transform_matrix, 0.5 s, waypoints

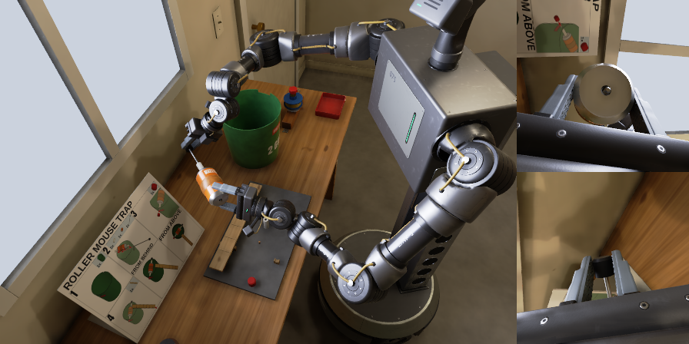R 725 -233 255, 69 -11 -72, -72 -26 -64, 25. L 651 -7 252, 88 -46 12, -16 -6 99, 64. Base. Camera 571 702 1158, -5 -65 -76, -98 16 -7
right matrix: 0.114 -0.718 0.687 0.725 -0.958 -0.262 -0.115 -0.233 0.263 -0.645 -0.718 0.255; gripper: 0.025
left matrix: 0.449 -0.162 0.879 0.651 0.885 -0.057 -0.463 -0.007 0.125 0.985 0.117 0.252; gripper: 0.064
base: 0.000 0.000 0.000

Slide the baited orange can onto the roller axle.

right matrix: 0.114 -0.718 0.687 0.725 -0.958 -0.262 -0.115 -0.234 0.262 -0.645 -0.718 0.255; gripper: 0.000
left matrix: 0.450 -0.160 0.879 0.668 0.884 -0.056 -0.463 -0.057 0.123 0.986 0.116 0.253; gripper: 0.092
